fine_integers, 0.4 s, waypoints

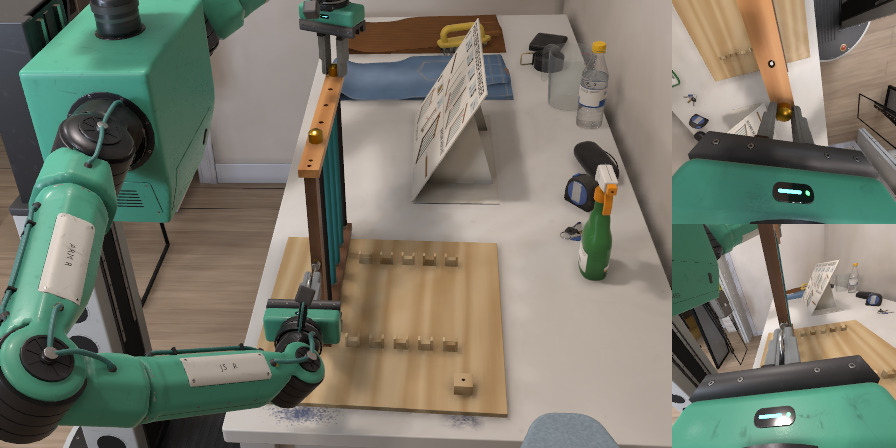R 377 -216 942, -1 100 0, 100 1 0, 3. L 374 172 1132, 0 0 -100, -92 40 0, 22. Base. Camera 579 -1228 1757, -13 81 -57, 99 12 -5
37684,-21603,94234,-12019,-12174,-12047,348,37429,17152,113216,17166,-26278,9,2223,0,0,0

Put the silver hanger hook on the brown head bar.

37704,-21542,94235,-12017,-12155,-12057,3048,37421,17076,112966,17142,-26278,44,0,55,0,0
